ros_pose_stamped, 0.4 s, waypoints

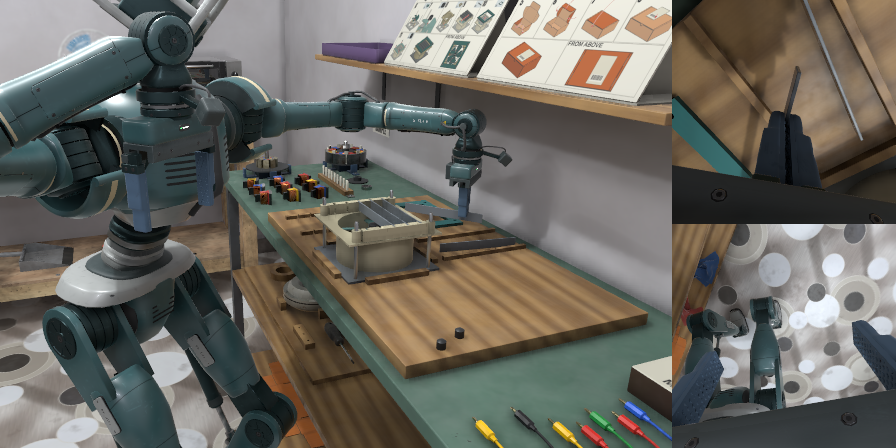R 299 -268 1099, 0 0 -100, 0 -100 0, 110. L 478 509 900, 0 1 -100, 0 -100 -1, 2. Base. Camera 814 -831 1333, -43 84 -33, 89 45 1
right_pose: {position: {x: 0.2995, y: -0.2680, z: 1.0994}, orientation: {x: -1.000, y: 0.000, z: 0.000, w: 0.000}}
right_gripper: {position: 0.1100}
left_pose: {position: {x: 0.4782, y: 0.5089, z: 0.9005}, orientation: {x: -1.000, y: -0.001, z: -0.001, w: 0.006}}
left_gripper: {position: 0.0018}
base: {forward: 0.0000, left: 0.0000, turn_left: 0.000}

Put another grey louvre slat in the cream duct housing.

right_pose: {position: {x: 0.2995, y: -0.2681, z: 1.0993}, orientation: {x: -1.000, y: 0.000, z: 0.000, w: 0.000}}
left_pose: {position: {x: 0.4424, y: 0.4283, z: 0.9207}, orientation: {x: -0.970, y: 0.244, z: -0.001, w: 0.001}}
left_gripper: {position: 0.0000}
